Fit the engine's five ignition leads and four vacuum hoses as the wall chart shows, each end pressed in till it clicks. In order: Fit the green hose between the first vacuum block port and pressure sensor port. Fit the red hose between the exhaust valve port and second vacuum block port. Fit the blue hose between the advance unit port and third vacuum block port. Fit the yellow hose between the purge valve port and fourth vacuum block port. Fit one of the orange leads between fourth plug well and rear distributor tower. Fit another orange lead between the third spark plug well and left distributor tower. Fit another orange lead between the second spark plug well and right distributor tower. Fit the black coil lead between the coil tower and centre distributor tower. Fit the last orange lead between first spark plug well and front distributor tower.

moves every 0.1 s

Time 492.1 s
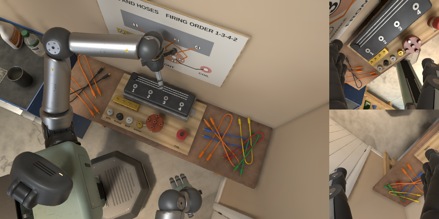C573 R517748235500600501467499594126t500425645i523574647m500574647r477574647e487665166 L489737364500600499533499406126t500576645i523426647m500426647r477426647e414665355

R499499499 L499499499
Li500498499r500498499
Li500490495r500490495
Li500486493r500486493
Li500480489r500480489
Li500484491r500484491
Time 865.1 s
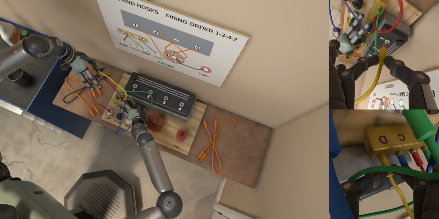C573 R461805349483563576404473502003t500496639i523588641m500517647r477587641e502739227 L421751370550586493500508600006t500508644i523423645m500485646r477424645e323697332

R500503498
R500502498
hold
hold
Rt500528480m500443449r500501499
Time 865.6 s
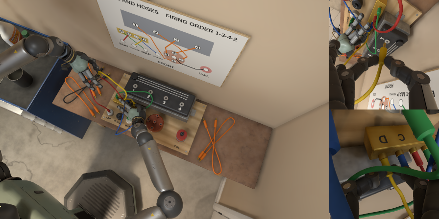C573 R461805349484563576404473502003t500496639i523588641m500517647r477587641e502739228 L421751371550586493500508600006t500508644i523423645m500485646r477424645e323697332

Rt500519488i500504497m500452465r500505497
Rt500499501i500508494m500478490r500511492
Rt500484505i500514489m500501499r500513490
Rt500481506i500514488m500505500r500511491
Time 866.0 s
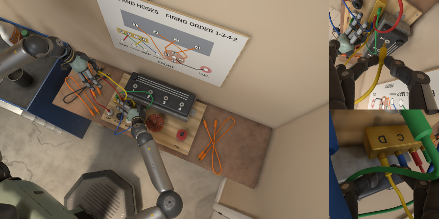C573 R461805349484563576404473502010t500490641i523595636m500518647r477597634e502739228 L421751370550586493500508600006t500508644i523423645m500485646r477424645e323697332

Rt500480505i500513489r500508494
Rt500484504i500509491m500504500
Rt500488502i500508492
R500497497m500500499
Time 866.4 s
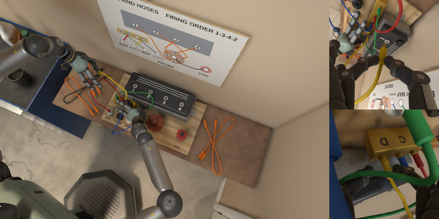C573 R461806349484564575404473502032t500472646i523603629m500522647r477602630e502739228 L421751371550586493500508600006t500508644i523423645m500485646r477424645e323697332

R502487489t500496500i500505494m500499500e505490494
R504475480t500499500i500503497
R505461475t500501499i500501499
R505451476t500504499
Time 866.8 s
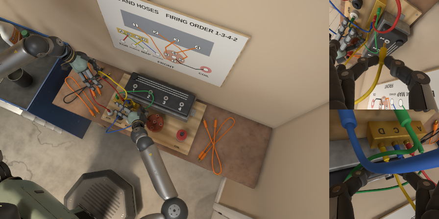C573 R462793341484564576404473502033t500471646i523604628m500521647r477602630e506733221 L421751371550586493500508600006t500508644i523423645m500485646r477424645e323697332

R505443479502497498500t500506499i500499500e510472479
R504442483505492496500t500506499e508471479
R503441488511484492500i500501499
R503439492517478487500i500502498 L500498498
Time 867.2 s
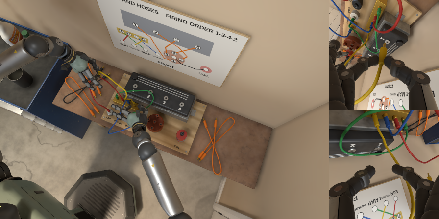C573 R464768335477556579403483483027t500476645i523600632m500521647r477602630e511722210 L421751371550586493500508600006t500508644i523423645m500485646r477424645e323697332

R503438495522475483500 L503487492
R502440497525475482500i500503497e505492478 L507477483
R501441498525478483500 L511475470
R501446499523482485500 L515481459
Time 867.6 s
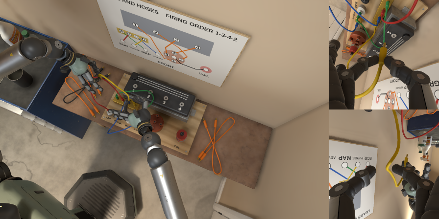C573 R464742334460535585415520452027t500477645i523600632m500521647r477602630e513717200 L425743362550586493499508600006t500508644i523423645m500485646r477424645e323694331

R500456499518487489500 L518494454
R500465500513491492500 L519507453
R500480500507496496500 L516525458e502510505
R499493500503499499500 L512540468t500480489m500532482r500499500e501516507
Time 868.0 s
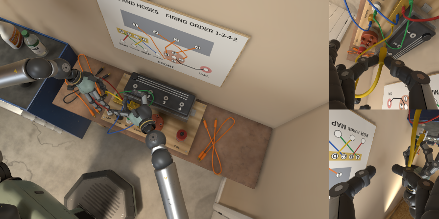C573 R465730334454526585423536447027t500477645i523600632m500521647r477602630e513716198 L432750343549587494499508600006t500508644i523423645m500485646r477424645e323696332

L507548480t500476486m500537477e501521508
L504553487i500501500e501526509
R499499499 L502555491e502525508
L501554493t500480489m500532482r500501501
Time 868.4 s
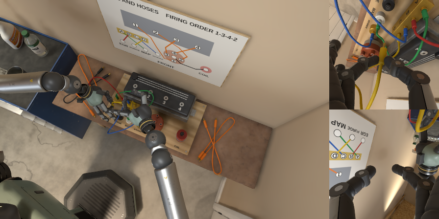C573 R464730334454526585423536447027t500477645i523600632m500521647r477602630e513716198 L434773338549587493499508600006t500508644i523424645m500485645r477423645e324705335

L500550494500499500500t500476486m500537477r500501500
L500546495t500472482i500499500m500542471
L500539497m500542472
L499531499t500478487i500503501m500535479r500502501
